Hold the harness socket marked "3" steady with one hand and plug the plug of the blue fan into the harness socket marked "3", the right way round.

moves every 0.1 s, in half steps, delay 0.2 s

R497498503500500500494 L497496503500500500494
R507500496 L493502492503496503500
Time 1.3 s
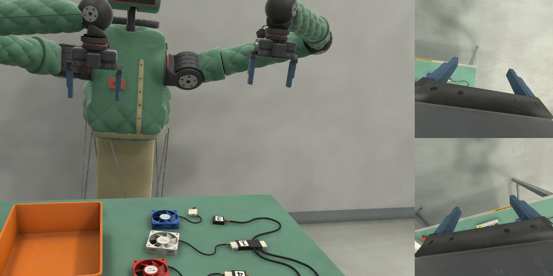C517 R430559501500600500598500518110e306524514 L552543529500600500598500518110e611507640

R521504487497502500488 L489508478507490508488
R536508477496504498500 L483516462510482512500
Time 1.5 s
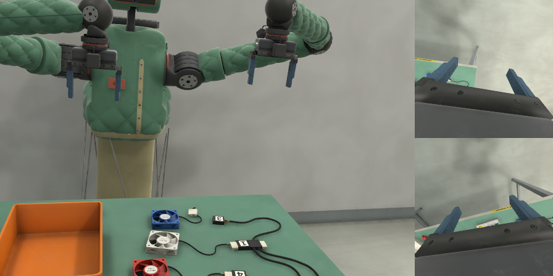C517 R430559501500600500598500518104e306524514 L552543529500600500598500519110e611507640

R546512471494504500494 L480524449514476517493
R549514468494504500500 L477526446516476518500e480482433
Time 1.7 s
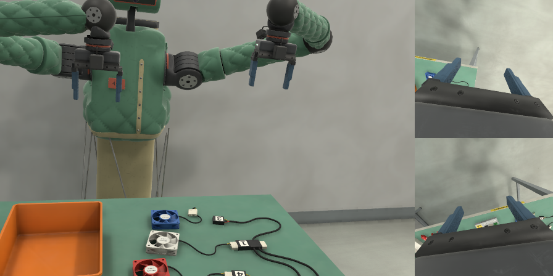C517 R434560499500600499599500517097e309524513 L551544526496600503597503524098e610506637

R552516469494504500494 L476528444514474520494e481492429
R552516469493504498500 L476526444514474520500e483504428
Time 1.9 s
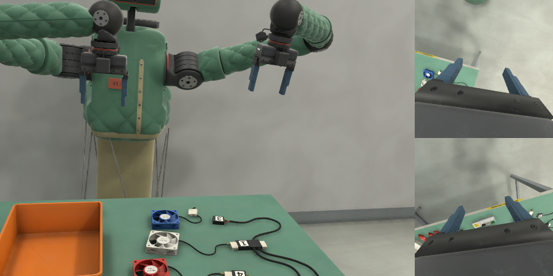C517 R439562495500600497599501516091e314524511 L549548520489599509594508533091e609505631

R551514470493504498494 L476526444514474520494
R552516469493504498500 L475528443515472521500e486522425
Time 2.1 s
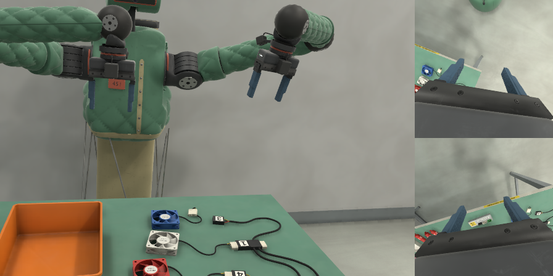C517 R445564491500600496599501514085e320524509 L546551513480597513590512542085e607503625

R552518469493504498494 L473530441514474520494e489536423
R551522467493504498500 L476534441516474518500
